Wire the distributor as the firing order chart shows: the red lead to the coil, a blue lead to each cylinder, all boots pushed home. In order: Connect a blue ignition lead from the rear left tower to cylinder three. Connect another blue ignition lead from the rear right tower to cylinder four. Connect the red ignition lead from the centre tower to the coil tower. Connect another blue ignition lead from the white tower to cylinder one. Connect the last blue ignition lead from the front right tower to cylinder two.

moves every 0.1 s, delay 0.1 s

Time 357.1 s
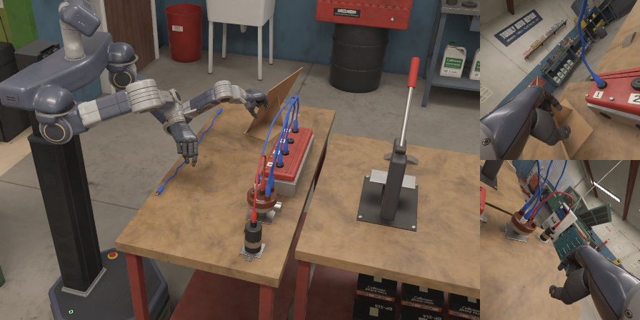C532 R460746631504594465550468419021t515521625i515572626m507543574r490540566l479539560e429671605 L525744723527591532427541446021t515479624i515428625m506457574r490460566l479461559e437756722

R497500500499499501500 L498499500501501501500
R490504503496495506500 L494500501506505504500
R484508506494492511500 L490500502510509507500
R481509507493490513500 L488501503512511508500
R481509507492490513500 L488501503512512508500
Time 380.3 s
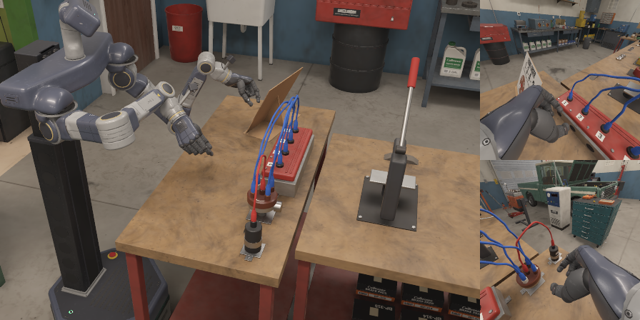C532 R478722613563577508513500401014t515527624i516567626m506544574r490540566l478539559e415677565 L517723704547577456433499426014t515473624i515433626m506456574r490460566l478461559e441753719

R498500500
hold
hold
hold
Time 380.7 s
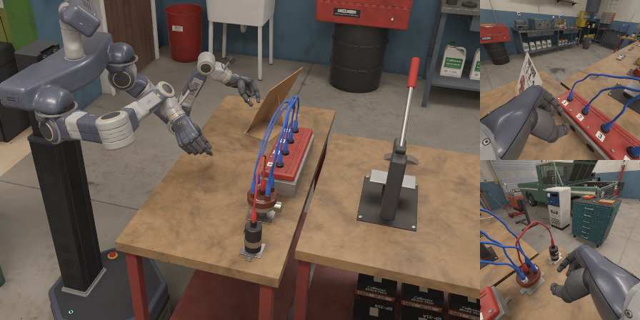C532 R477722613563577508513500401014t515527624i516567626m506544574r490540566l478539559e415677565 L517723704547577456433499426014t515473624i515433626m506456574r490460566l478461559e441754719

hold
hold
hold
hold
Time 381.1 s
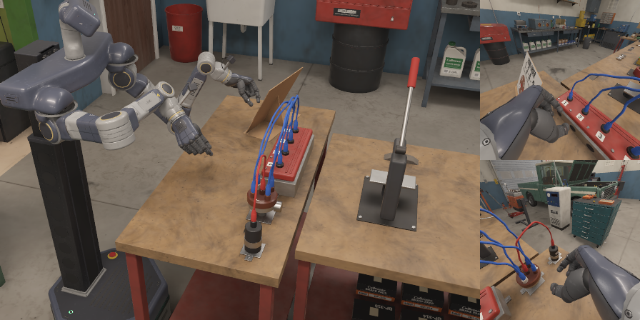C532 R477722613563577508513500401014t515527624i516567626m506544574r490540566l478539559e415677565 L517723704547577456433499426014t515473624i515433626m506456574r490460566l478461559e441754719

done
